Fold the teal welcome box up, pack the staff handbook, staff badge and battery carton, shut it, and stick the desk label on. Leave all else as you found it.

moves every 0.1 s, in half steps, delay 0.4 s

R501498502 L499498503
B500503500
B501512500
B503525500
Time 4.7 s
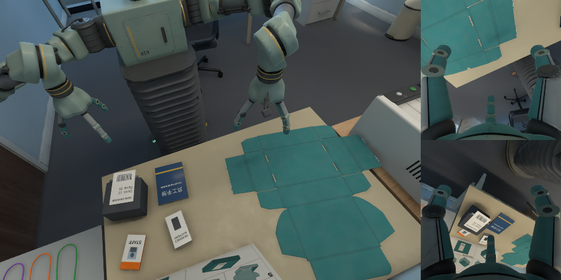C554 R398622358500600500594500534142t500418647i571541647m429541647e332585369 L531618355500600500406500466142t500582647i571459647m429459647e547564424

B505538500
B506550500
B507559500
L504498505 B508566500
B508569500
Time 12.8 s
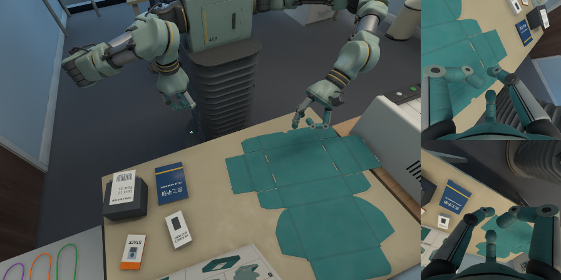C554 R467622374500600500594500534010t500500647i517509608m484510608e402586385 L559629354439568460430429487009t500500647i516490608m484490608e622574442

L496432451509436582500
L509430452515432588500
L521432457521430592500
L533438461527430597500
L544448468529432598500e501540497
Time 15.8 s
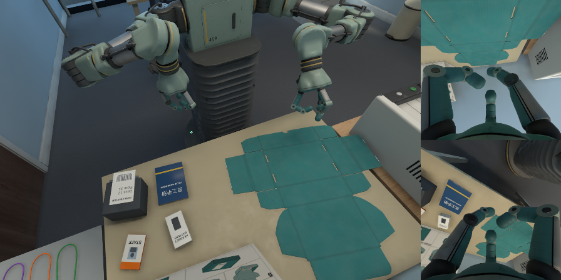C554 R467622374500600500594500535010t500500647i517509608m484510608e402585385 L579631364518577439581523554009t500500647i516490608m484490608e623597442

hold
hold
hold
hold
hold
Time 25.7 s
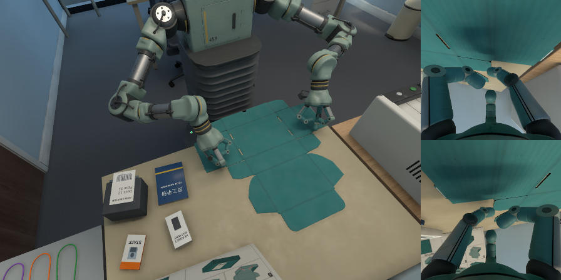C554 R501667344538582457590456496010t500500646i517509608m484510608e412632390 L595667381502582443562544565009t500500647i516490608m484490608e634624473

R498434501e503442497 L499434503e499442496
R498440501e502444499 L498440501e499446496
R498444501e502446499 L498442501e497446497
R499452503e503450503 L498452501e497450497
R499468503e503464503 L499468503e496464499
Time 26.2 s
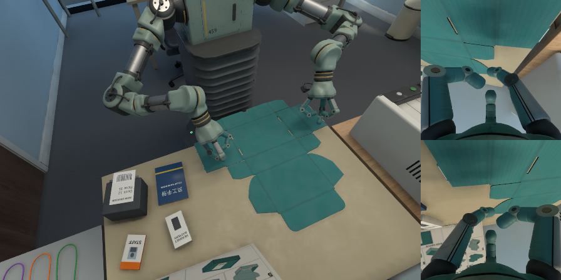C554 R501657344538582457590456496010t500500646i517509608m484510608e412622389 L595657381502582443562544565009t500500647i516490608m484490608e634614473

L499484503
hold
hold
hold
hold
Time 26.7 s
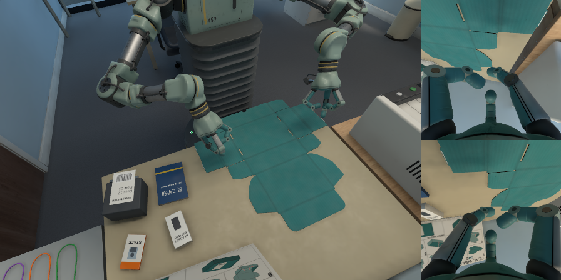C554 R501646344538582457590456496010t500500646i517509608m484510608e412612389 L595647381502582443562544565009t500500647i516490608m484490608e634603473

R507508477500496494500 L470514523501508510500
R515522451502494487500 L442536545503516522500
R520538430504490482500 L412552564506522530500
R524542422505490477500 L399554570507524532500
R524546422505490477500 L394548572508524529500
R524546422505490477500 L390542574509522526500
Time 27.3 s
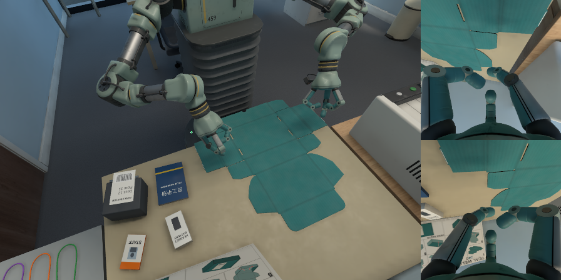C554 R501647343538582457590456496010t500500646i517509608m484510608e412611390 L595647381501582443562544565009t500500647i516490608m484490608e634603473

R524548422505490477500 L388532574510522524500
R525548424504490475500 L385526573511520520500
R527550425506490475500 L384520574510520518500
R530550428509490476500 L383518572510518516500
R532548434510490480500 L394528566511514513500
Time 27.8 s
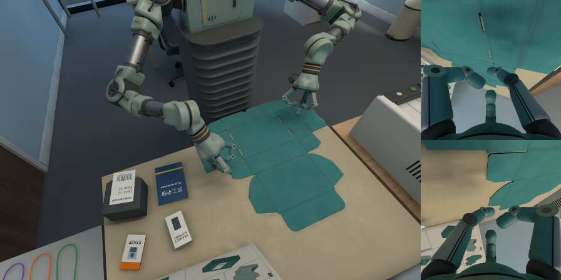C554 R506655329552577464583444500010t500500646i517509608m484510608e418617391 L576657394477582448562554558009t500500647i516490608m484490608e633609480

R534544440513490481500 L406538560510510511500
R529536456510492486500 L430546547
R519520475 L457544529
L480538515
L494534506
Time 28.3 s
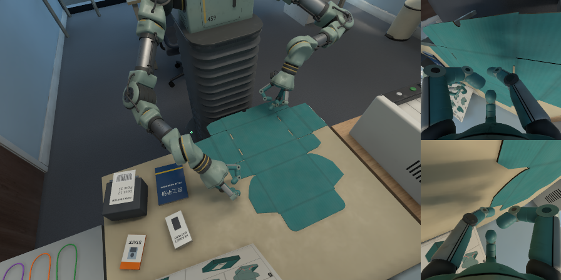C554 R512665314566570472573432502010t500500646i517509608m484510608e432621388 L553663408461582458562557553009t500500647i516490608m484490608e629617479

R499498503500500500500 L498528505
R499498503
hold
Lt500502501
hold
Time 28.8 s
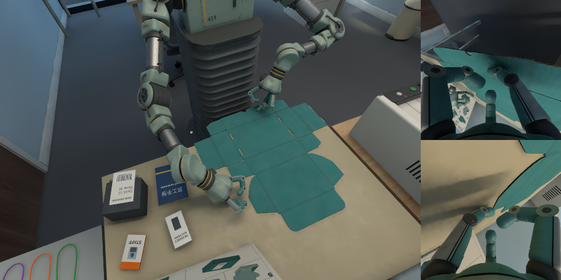C554 R516670308571567478569427501010t500500646i517509608m484510608e444619385 L544671414457582462562557554009t500500647i516490608m484490608e624624480

Lt500503501
hold
Lt500504502
hold
R498496505
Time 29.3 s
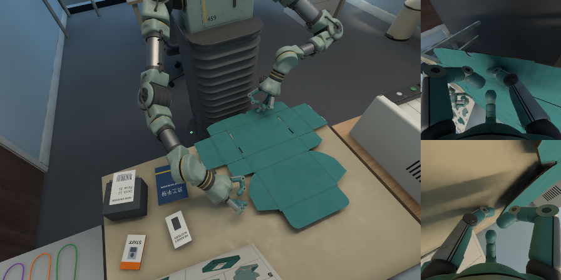C554 R516670308571567478569427501010t500500646i517509608m484510608e445618384 L544674414457582462562557554010t500498646i516490608m484490608e624625481

hold
Lt500504502
Lt500504503
R499496503
Lt500504502
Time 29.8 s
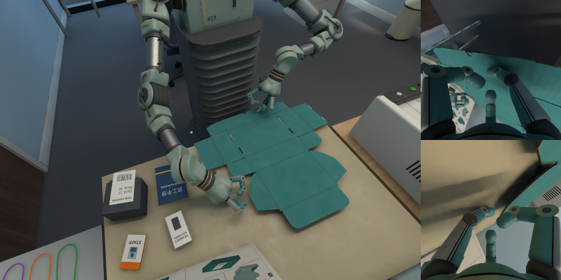C554 R516670308571567478569427501010t500500646i517509608m484510608e445618384 L544674414457582461562557554010t500499646i516490608m484490608e624625481

hold
R504496505
R521496512
R541496520
R557496525
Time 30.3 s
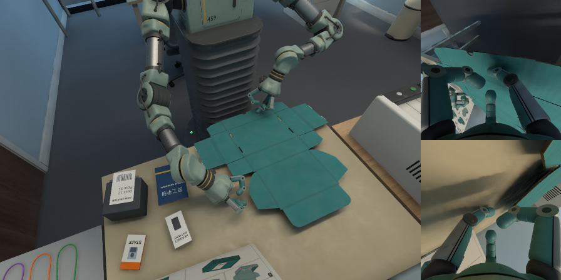C554 R516670309571567478569427501010t500500646i517509608m484510608e444619385 L544673414457582461562557554009t500500647i516490608m484490608e624625481

R562496527 L500496500
R548496522 L500488500
L501478497t500502501
L502468495
L503464490501496502500
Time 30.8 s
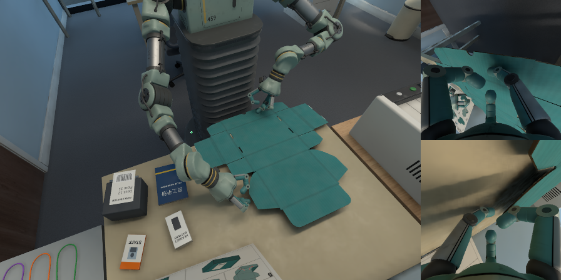C554 R521670310571567478569427501010t500500646i517509608m484510608e446619385 L544673414457582461562557554010t500501647i516490608m484490608e624625481

L509460476500474513500t500498499
L514460461500448523500
L520466447498424532500
L524476439496414537500
L525490432492412539500
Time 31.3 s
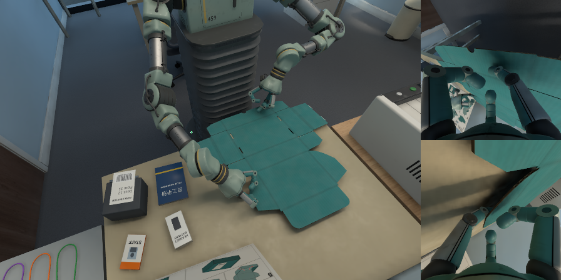C554 R527670313571567478569427501010t500500646i517509608m484510608e448620385 L544670413457582461561558554011t500502648i516490608m484490608e625623479

Rt500500501 L525504430488412540500
L525522426483412537500
Rt500501500 L522534429479414532500
L519540449482436523500
L510538473489462512500
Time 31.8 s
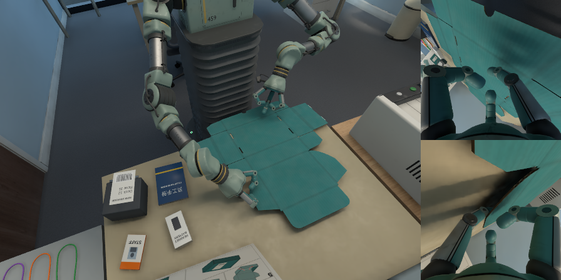C554 R527670313571567478569427501010t500500646i517509608m484510608e448620386 L548664403464573443521566572009t500501647i516490608m484490608e621629483

L506532492
Rt500501499 L500528500
L501522502
hold
hold
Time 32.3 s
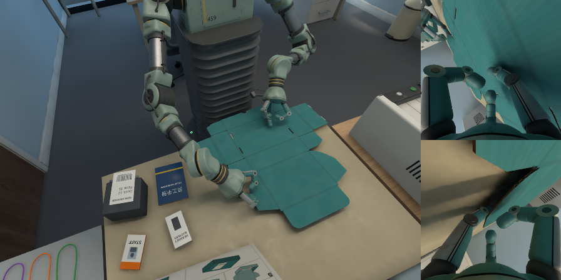C554 R527670313571567478569427501010t500500647i517509608m484510608e448620385 L553670390484561422472572563009t500500647i516490608m484490608e605645491

R501494502501498496500t500502499
R499470504499496471500
R498442507497492442500 L504512499t500509505
R491416518501490428500 Lt500510505
R484402529503486429500 Lt500511506
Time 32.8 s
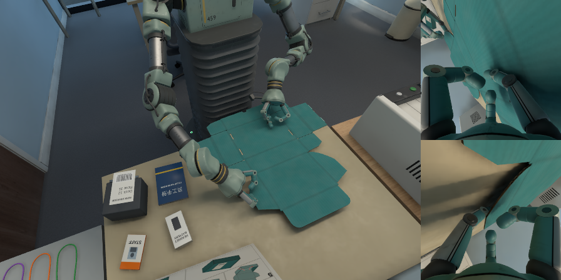C554 R526670313571567478568427501010t500499647i517509608m484510608e449620385 L553672390485560421469573561014t500493643i516490608m484490608e603647492

R478398541504478444500 Lt500512506
R473400551502470455500t500503498 Lt500513507
R471408563495462468500 Lt500514507
R470416572488456477500 Lt500515508
R466428581482454483500 Lt500517508
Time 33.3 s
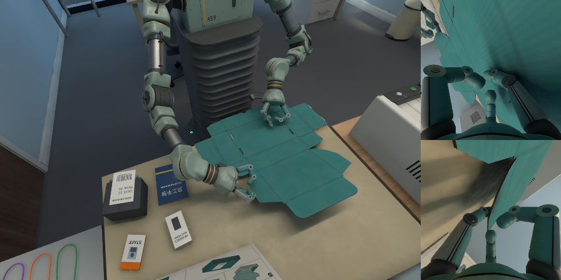C554 R526659315589541482542410504010t500499647i517509608m484510608e445625389 L553672390485560421469573561015t500492642i516490608m484490608e603647492

R465438588480452486500 Lt500518508
R462450593480454486500 Lt500519509
R460460598484454484500 Lt500521509
R459474603487460486500 Lt500522509
R460488605491466486500 Lt500523509
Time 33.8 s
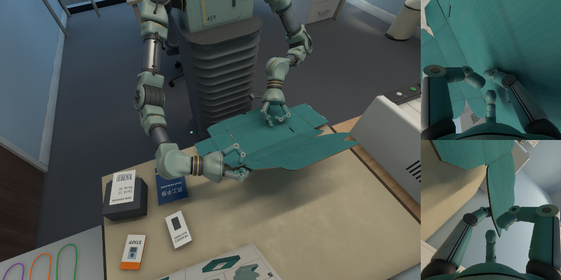C554 R522643325598521501520403512010t500500647i517509608m484510608e437624389 L553671390485560421469573561015t500492643i516490608m484490608e603647492

R460502607494472487500 Lt500523509
R460512607496476489500e450534547
R462524604497478491500 Lt500522508
R462536600497478491500 Lt500523508
R465550595497480491500 L501520502501500497500
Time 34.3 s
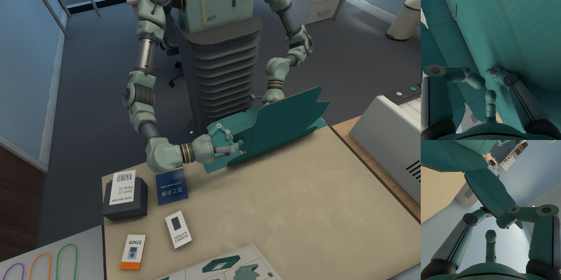C554 R513634346595512530504404528010t500500646i517509608m484510608e427624392 L553671390485560421469573561011t500497645i516490608m484490608e603646492

R468558585497482491500t500501500
R479546562498486494500
R489526536t500499501
Lt500522508
R502498499500500500500t500498501
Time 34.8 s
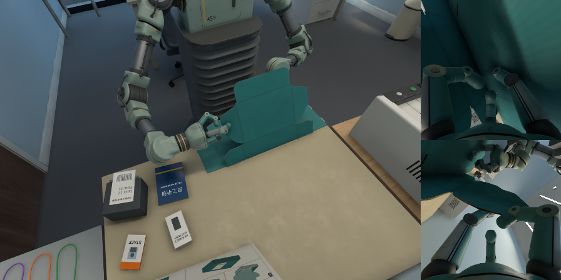C554 R505639367590507543492405531011t500502646i517509608m484510608e417631402 L553671389485560421469573561010t500499646i516490608m484490608e604647491

R514474468501506504500
R526448434503514508500t500498501 Lt500522508
R540434402503520509500
R547438385504524511500 Lt500523508
R552456374506528511500t500499500
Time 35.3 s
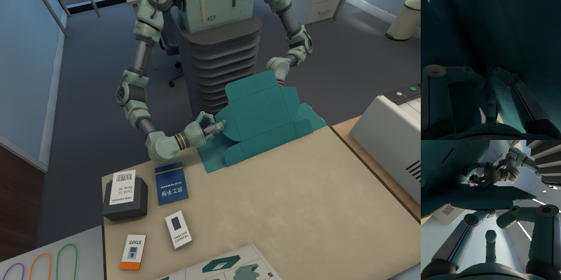C554 R502645374587505549488406531011t500502646i517509608m484510608e415633405 L553671389485560421469573561010t500499646i516490608m484490608e603647491

R553472370506530513500
R553494370510538516500t500499500
R553514372513544519500e571482465 Lt500522508
R551538377519552519500
R543554386523556518500
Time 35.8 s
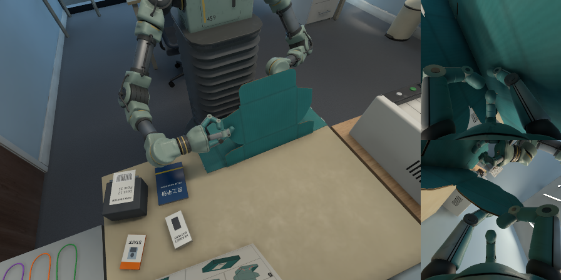C554 R509635357592509538497405530010t500500647i517509608m484510608e422627396 L553671389485560421469573561009t500500646i516490608m484490608e603647491

R511550408521546512500t500501500 Lt500521507
R474536429515532507500
R443520445508518504500 Lt500520507
R435512457505510502500 Lt500520507
R450508471503506501500
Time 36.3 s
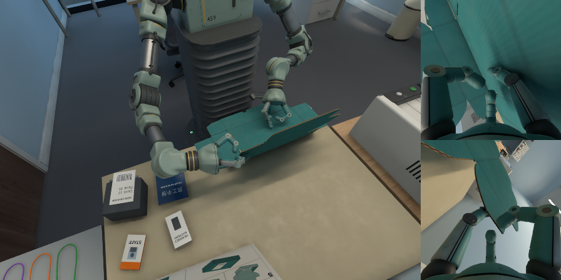C554 R519639332598517513515403519010t500499647i517509608m484510608e435623389 L553671389485560421469573561009t500500647i516490608m484490608e603647491

Lt500519507
R490500495 Lt500519506
hold
hold
Lt500518507
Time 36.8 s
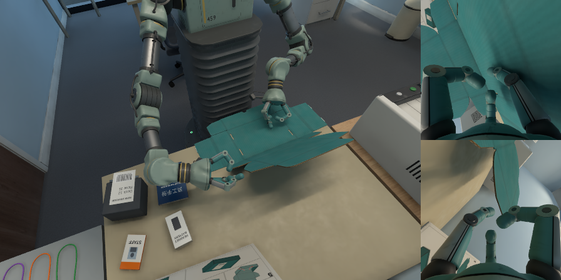C554 R512644319598520499520402509010t500500647i517509608m484510608e436621387 L553671389485560421469573561009t500500647i516490608m484490608e603647491

Lt500518507
R501500502
R503500501 Lt500517507
hold
R504500501
hold
Lt500517507
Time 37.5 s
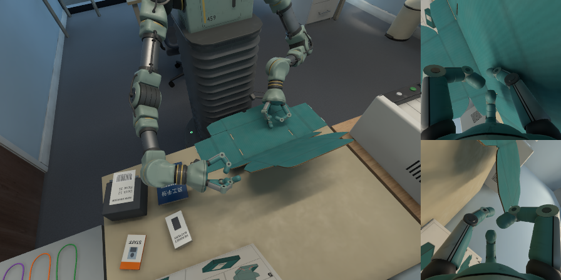C554 R510644318598520499520402509010t500500647i517509608m484510608e436620387 L553671389485560421469573561010t500498645i516490608m484490608e603647491

hold
hold
R479482532494490513500 L499504504t500516507
R460468562488480525500 L499486511504500499500
R445460593483468537500 L495466534523502507500e538464464
R446460609483464542500 L488450563550502517500t500515505e576424425
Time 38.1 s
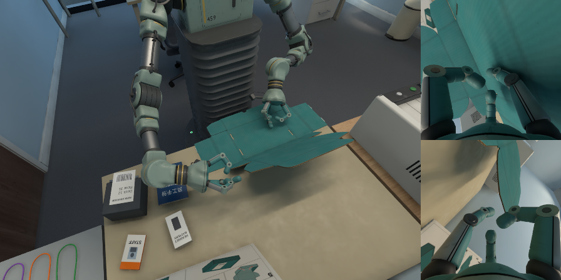C554 R511645318598520499520402509010t500500647i517509608m484510608e437620386 L553671389485560421469573561011t500498645i516490608m484490608e603647491

R459468620484456546500 L476448591573498522500t500511503e581406392
R474478627486452551500 L463458608587490521500t500494498e558410372
R497484632488448553500 L445476616593482513500t500490497e519426356
R518490633491446554500 L429490613591474501500t500489497e483434339
R543490631495448553500 L424510606580468492500t500492497e456450346
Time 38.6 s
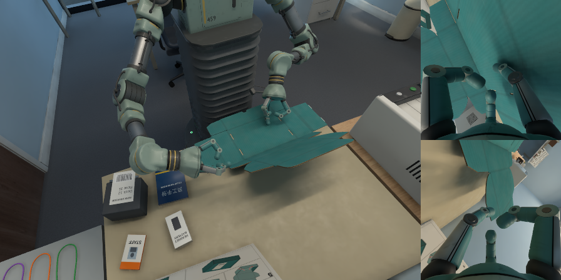C554 R503640331592538510536409521010t500500647i517509608m484510608e422618389 L552666394482569430466562571018t500514651i516490608m484490608e607643488

R560492627498448551500 L427534597564464484500e440472375
R576504611506454555500 L446542576544468485500
R588520590515462563500 L468530549526480489500
R596538571522470571500 L487514523
R602548558528476575500
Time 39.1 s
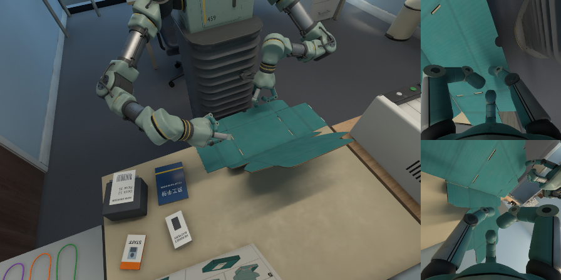C554 R503639354569565532552425540010t500500647i517509608m484510608e414608387 L542664414482594472452516586011t500503648i516490608m484490608e612629461

R598550553527478573500
R591548549526480569500 L499498503500500500500
R578542543521482561500 L499496503
R553526531512488542500
R529512517
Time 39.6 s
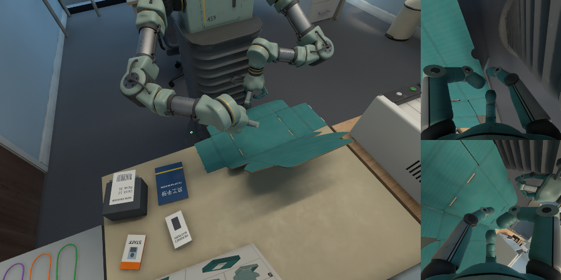C554 R518644373527581553568445549010t500500647i517509608m484510608e441600376 L535670424492599489441504580010t500501647i516490608m484490608e605628451

hold
hold
hold
hold
hold
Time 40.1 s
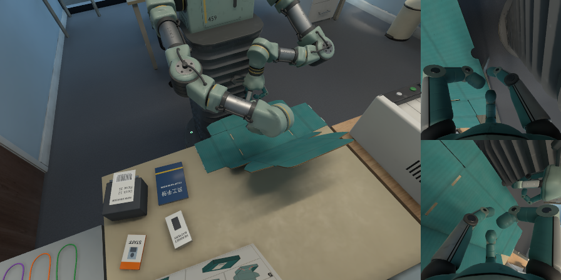C554 R531652380490576565579466551010t500500647i517509608m484510608e477593378 L535670424491599489441504580010t500501647i516490608m484490608e605628450

hold
R496496506
L499498503
hold
hold
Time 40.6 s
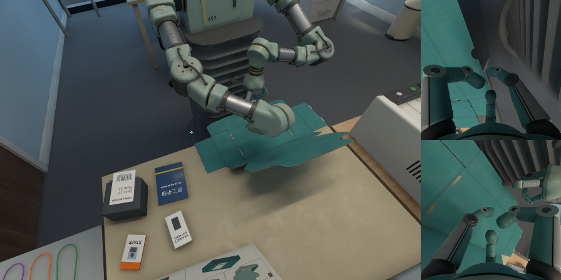C554 R531652380490576564579467552010t500500647i517509608m484510608e478593378 L535670424491599489441504580010t500501647i516490608m484490608e605628451

hold
Rt500499500i500500501m500500501
Rt500486505i504502513m496502513
Rt500461509i519511533m480511533
Rt500440505i542524537m458524537
Rt500438495i548528522m451528522
hold
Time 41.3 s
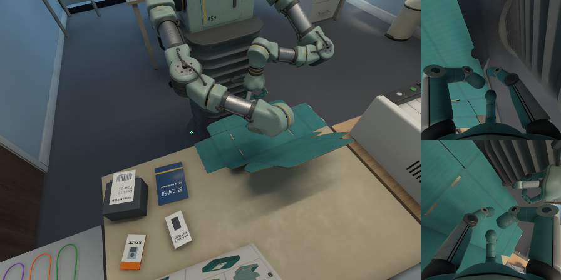C554 R531652380490576564579467552010t500500647i517509608m484510608e477594378 L535670424491599489441504580010t500501647i516490608m484490608e605628451

Rt500478493i516510498m484509498
hold
hold
R499518503 L498514501
R499538503 L500530500
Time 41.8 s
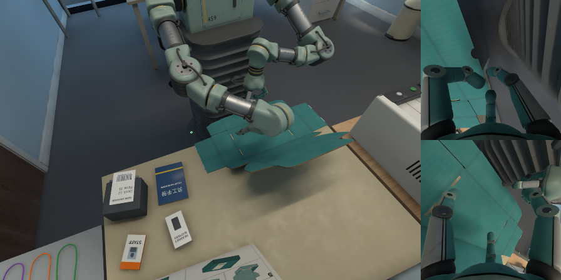C554 R531652380490576564579467552135t500427650i566538648m434538648e477594378 L535670424491599489441504580010t500501647i516490608m484490608e605628451

R499558504 L504540492500498500500
R501560504 L507538485
R501554502 L511524471
R499544503 L513512464
R499534503 L511502471
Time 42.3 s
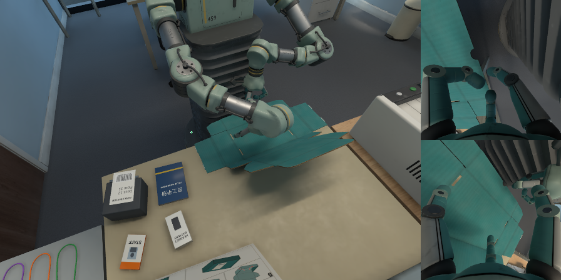C554 R531653380490576564579467551142t500418647i572541647m429541647e478595378 L535671424491599489441504580010t500501647i516490608m484490608e604629452

R497530503 L507498483
hold
R495522504501498497500
Lt500499499
Rm497498500 L501496497500502500500e499504503
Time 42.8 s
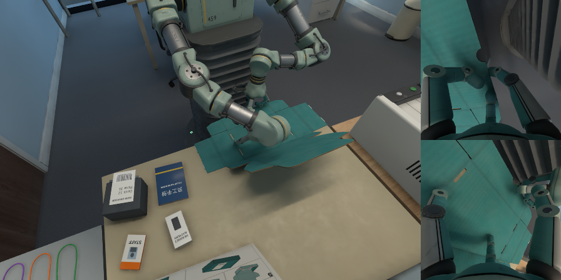C554 R532664380490576565579467551142t500418646i571541647m429541647e482600381 L537677419492599489440504580010t500501647i516490608m484490608e604632455

R496520506 L501476497494510500500t500498499
Rm496496500 L501454497485520501500
Rm495496499 L504434492480532498500
Rm494496499 L506428487478542497500
Rm493495499 L511428477478548497500
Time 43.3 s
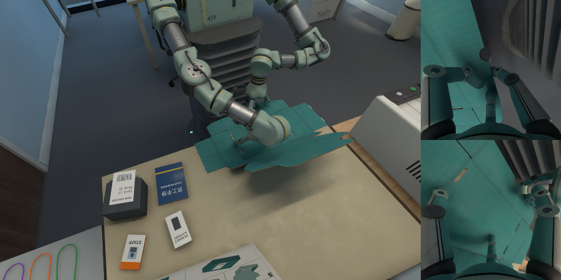C554 R532664380490577563581469551142t500419647i571541647m432543647e483600382 L538677419491599489440504580010t500501647i516490608m484490608e604631455

L514432468476548498500t500496498e524474496
Rt500498499m492495498 L519440457477542500500t500495498e523482505
R494520506502494495500m492494498 L523448450477534500500t500494497e522492514
R495522510492494494500m491494497 L527462442475530502500t500493496
R492526513483494493500m491494498 L526474440475526502500
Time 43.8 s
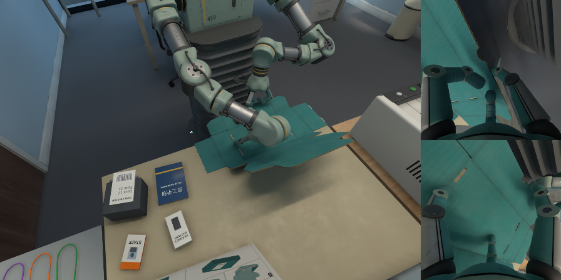C554 R532664380490577563581469550142t500419647i571541647m432543647e483600382 L538668417490598481455513588011t500502648i516490608m484490608e607627453

R493528517472494493500m491494498e440532493 L520486453481518500500t500491495
R491530518470496491500t500499500m491494498e439532494 Lt500491495
R491530518468496492500m491494498e444534498 Lt500491495
R493532515468496494500e451524500 L502498495t500491495
R493532515468498494500e458526502 L501498497t500492495
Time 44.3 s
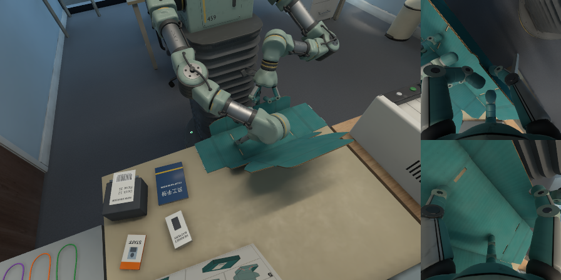C554 R532665381490579560580470552142t500418646i571541647m431542647e479600381 L542658407482593468481529594012t500504649i516490608m484490608e611626456

R492532513470498493500 L503498503500502500500
R493528511480498496500 L520502529504512499500
L543504557507528496500
Rt500500501 L573508572504552494500t500497498
Rm497498499 L594508571500572494500
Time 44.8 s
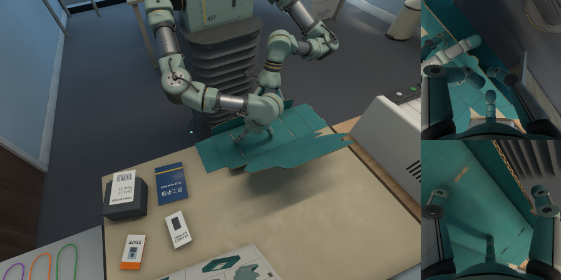C554 R531667383494592539578480560142t500418646i572541647m428540646e468603379 L544657404481591464485534593010t500499646i516490608m484490608e612626458

Ri498499501 L600508559492586496500t500504503e577464628
Rt500501500m498499500 L596506545489594498500t500505503e563462618
Ri497499501m499499500 L585506532487600500500t500505503e546466592
Ri496499501 L575506521485604501500e533468560
Rm500500499 L563508512487608506500e519478531
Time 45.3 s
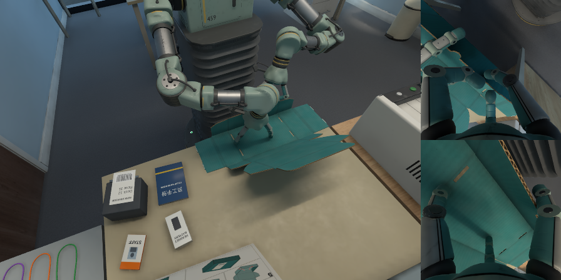C554 R531668384495596527577486563142t500417647i573542646m425538646e465604378 L553658413476593470507532595013t500494643i516490608m484490608e621623469

Rt500502500i496499501m501500500 L555510507487606511500
Rm501501500 L537508502491584510500
Ri497499502m502501501 L522504501
Rt500502501i497499502m503501501 L506500500497522503500
Rm503501501
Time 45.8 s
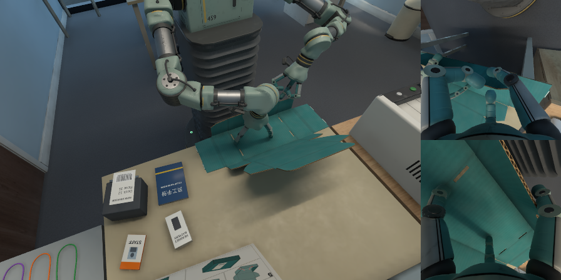C554 R531668384495596527577486562142t500417646i572541646m425538646e465605378 L569659420461591484562539568009t500500647i516490608m484490608e631616486

Rm504502502 L498498501500502500500
hold
Rt500501501i495498502m504502502 L503498490
Rm505501501 L519498464
Rt500501501m505501501 L529496435
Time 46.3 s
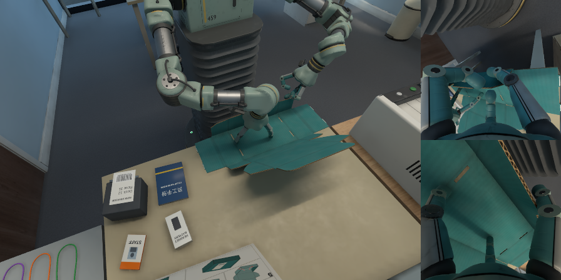C554 R531668383495596527577486562142t500418646i572542646m426540645e465604379 L574660421453588497580545540009t500500647i516490608m484490608e631615486

L525494413
Ri496498502m506501502 L508492404
Ri496498502 L482492403
Rm506500502 L457492411
Ri496499502 L432494426
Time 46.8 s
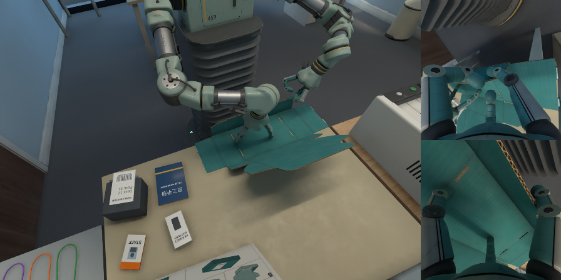C554 R531668383495596527578487562142t500418647i571541646m427541646e465604379 L577660415453588497581544539009t500500647i516490608m484490608e631615483

Rm507499503 L415494449e453520430
Ri496499502 L402498474
L401500500
Rm508499503 L403504527
L419504540t500498499
